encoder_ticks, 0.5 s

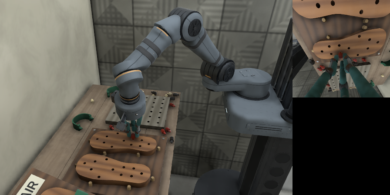R joints -14 -31 37 89 -35 76 86, 510 252 53, 4 -27 -96, 82 56 -13, 19. Torso joints 694. Camera 339 926 648, 15 -83 -54, -98 -17 0
1883,1695,2470,3060,1648,2913,3026,19,694

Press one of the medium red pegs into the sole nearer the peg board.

1885,1692,2489,3065,1655,2886,3043,11,694
